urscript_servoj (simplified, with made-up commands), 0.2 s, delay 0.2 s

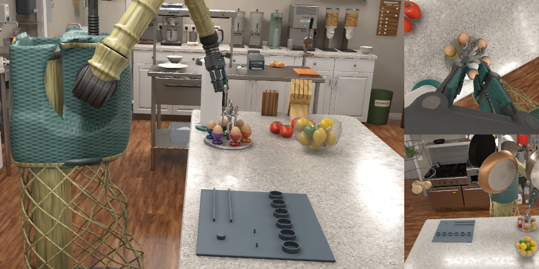R joints 150 -10 51 105 -46 -64 124, 587 169 248, 25 -32 -91, -74 -68 4, 21. Torso joints 686. Base. Camera 260 -2024 665, 11 95 -28, 99 -10 4
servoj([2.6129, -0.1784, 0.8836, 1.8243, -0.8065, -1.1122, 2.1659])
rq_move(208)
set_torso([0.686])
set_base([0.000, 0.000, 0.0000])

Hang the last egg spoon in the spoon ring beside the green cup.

servoj([2.6096, -0.1865, 0.8796, 1.8269, -0.8073, -1.1055, 2.1695])
rq_move(228)
set_base([0.000, 0.000, 0.0001])
